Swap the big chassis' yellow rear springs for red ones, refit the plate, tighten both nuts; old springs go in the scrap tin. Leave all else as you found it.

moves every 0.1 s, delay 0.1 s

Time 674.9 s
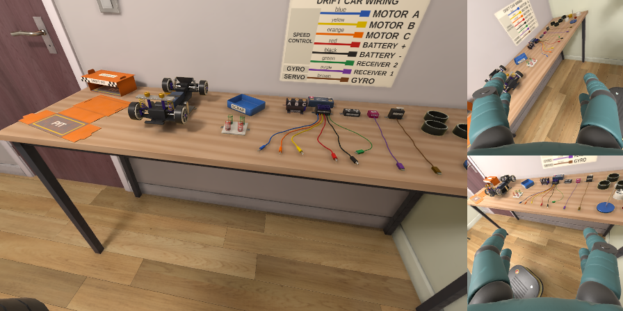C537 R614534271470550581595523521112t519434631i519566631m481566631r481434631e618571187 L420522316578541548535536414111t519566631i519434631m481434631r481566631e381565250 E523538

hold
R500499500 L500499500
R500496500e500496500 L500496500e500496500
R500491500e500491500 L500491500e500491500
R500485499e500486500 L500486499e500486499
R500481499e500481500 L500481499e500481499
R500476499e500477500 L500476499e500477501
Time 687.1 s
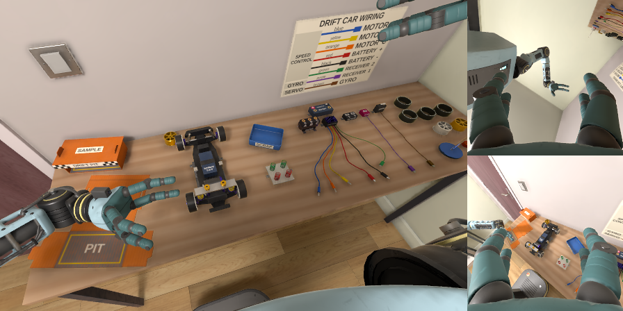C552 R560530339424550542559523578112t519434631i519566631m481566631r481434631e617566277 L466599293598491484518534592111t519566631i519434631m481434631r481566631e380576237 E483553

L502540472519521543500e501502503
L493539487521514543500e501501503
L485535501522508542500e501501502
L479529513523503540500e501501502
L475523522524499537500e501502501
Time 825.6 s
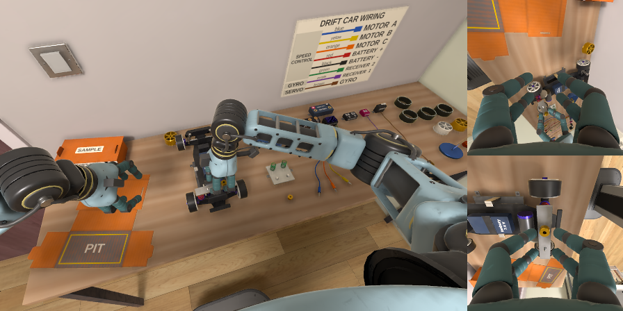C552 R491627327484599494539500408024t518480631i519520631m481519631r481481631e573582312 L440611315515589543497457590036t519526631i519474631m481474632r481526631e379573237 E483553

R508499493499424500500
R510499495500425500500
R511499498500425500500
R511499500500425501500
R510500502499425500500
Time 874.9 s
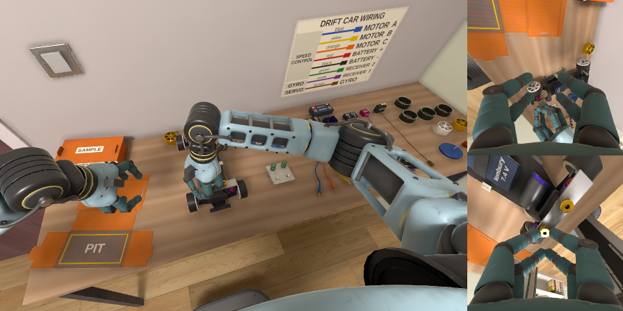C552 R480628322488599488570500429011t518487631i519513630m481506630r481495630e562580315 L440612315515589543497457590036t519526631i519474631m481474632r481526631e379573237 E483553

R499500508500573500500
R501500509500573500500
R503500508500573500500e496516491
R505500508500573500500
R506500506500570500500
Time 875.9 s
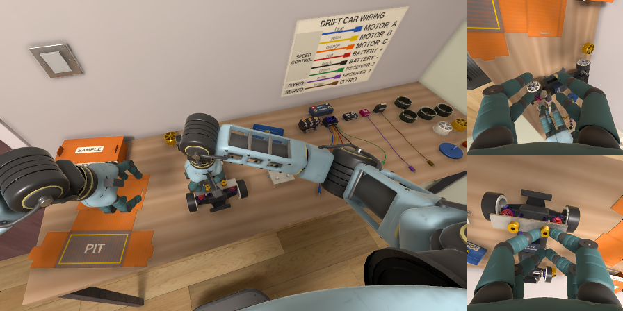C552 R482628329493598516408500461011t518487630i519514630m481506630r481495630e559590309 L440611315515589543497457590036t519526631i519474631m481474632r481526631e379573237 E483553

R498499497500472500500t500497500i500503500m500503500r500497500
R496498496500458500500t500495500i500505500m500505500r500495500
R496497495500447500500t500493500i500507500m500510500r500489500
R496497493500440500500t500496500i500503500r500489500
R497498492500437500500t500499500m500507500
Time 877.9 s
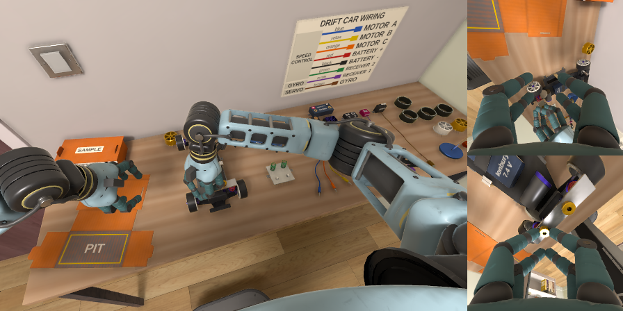C552 R481628322490599486582500443011t518486631i519513631m481507631r481494631e562578315 L440611315515589543497457590036t519526631i519474631m481474632r481526631e379573237 E483553

R497501504500545500500i500484493r500513493
R497500505500556500500r500513493
R497500507500562500500i500484493
R498500507500564500500
R500500508500565500500e500514492
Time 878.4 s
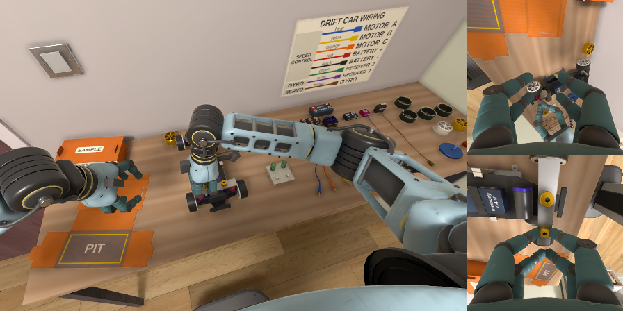C552 R479628324484599495525500403010t518486631i519513631m481506630r481495630e563581314 L440611315515589543497457590036t519526631i519474631m481474632r481526631e379573237 E483553

R502500508501565501500
R504500507501565500500
R505500507501564500500
R506500506500561500500
R506500505500556500500
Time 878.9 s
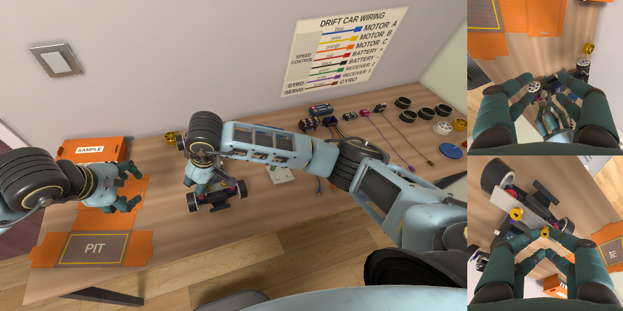C552 R480628328487599511436500423010t518486631i519513631m481506630r481495630e562587311 L440611315515589543497457590036t519526631i519474631m481474632r481526631e379573237 E483553

R506500503500545500500
R505500501500533500500
R503500500501519501500
R502500500i499484493
Ri498484493
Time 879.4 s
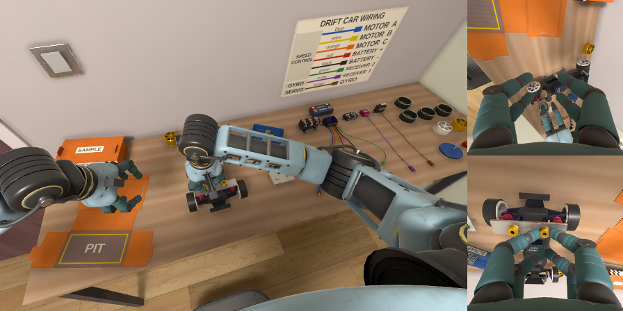C552 R482628329494598516405500468010t517486631i519513631m481506630r481495630e559590309 L440611315515589543497457590036t519526631i519474631m481474632r481526631e379573237 E483553

R501500500500501500500i498484493
Ri498484493
Ri498484493
Rt501508497i498488495m500490495r500510495
R501500499500500500500t500503499i499496498m500497498r500503498
Rt500499500i500501500m500501500r500499500
Rt500497500i500503500m500503500r500497500
R501499499t500495500i500505500m500505500r500495500
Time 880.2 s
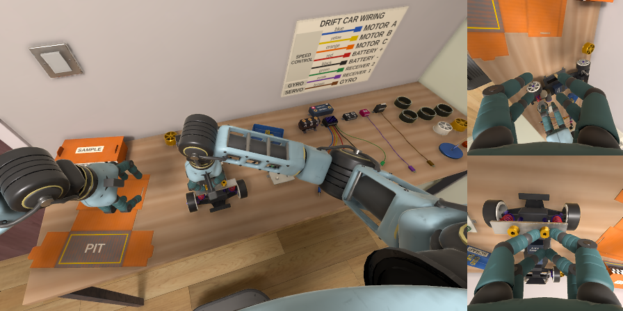C552 R482628330495599516405500469012t517486631i519514631m481507630r481494630e559591309 L440611316515589543497457590036t519526631i519474631m481474632r481526631e379573237 E483553

R501495500t501491500i500509500m500512500r500487500
R501490500t501494500i500507500r500489501
R503484500t501485500i500515500m500519501r500480501
R505481500501499501500t501489500m500516500r500484500
R513477502504496502500m500512500r500488500
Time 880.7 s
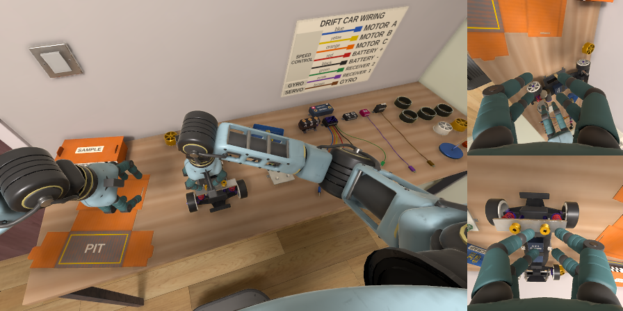C552 R482626330495598516405500469034t518474631i519524631m481521631r481479631e559590309 L440611315515589543497457590036t519526631i519474631m481474632r481526631e379573237 E483553

R522475504507494503500r500494500
R534471507510491504500m500503500
R541469508512489505500
R542469509512488505500
R537473507511489505500
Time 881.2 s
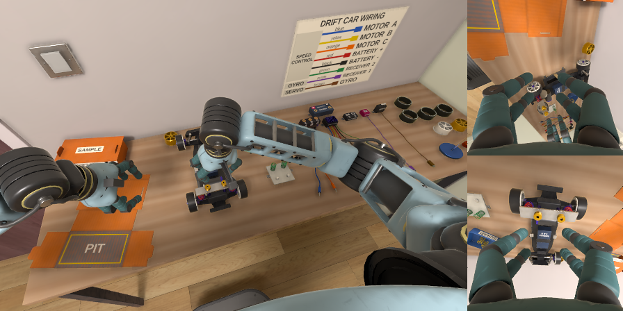C552 R492614332488596526408499460050t519467631i519533631m481533631r481468631e571586310 L440611315515589543497457590036t519526631i519474631m481474632r481526631e379573237 E483553

R527480505508492504500
R518487503505495502500
R509493501
R504496500501499500500
hold
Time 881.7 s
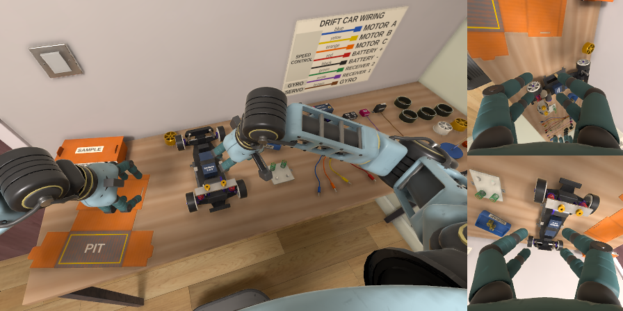C552 R503606334480591535414500449050t519467631i519533631m481533631r481467631e585581306 L440611316515589543497457590036t519526631i519474631m481474632r481526631e379573237 E483553

hold
hold
hold
hold
hold
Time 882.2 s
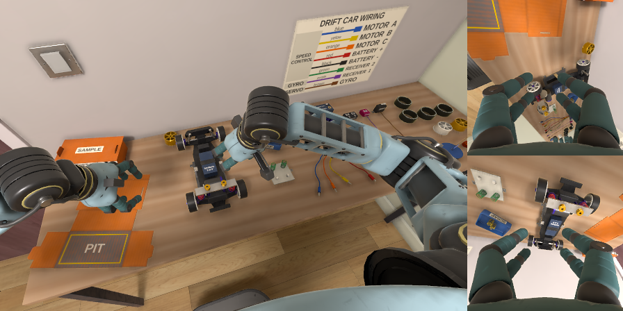C552 R503606334479591535414500449050t519467631i519533631m481533631r481467631e586581306 L440611316515589543497457590036t519526631i519474631m481474632r481526631e379573237 E483553

hold
hold
hold
hold
hold
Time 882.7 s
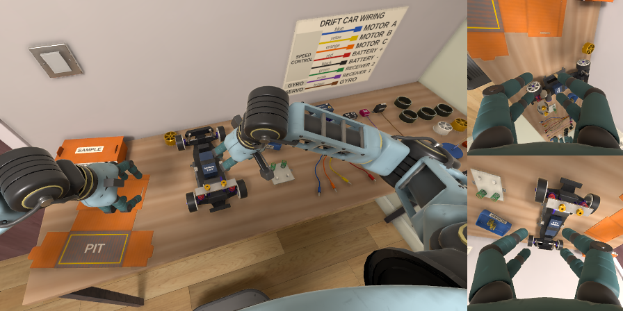C552 R503606334479591535414500449050t519467631i519533631m481533631r481467631e586581306 L440611316515589543497457590036t519526631i519474631m481474632r481526631e379573237 E483553

done
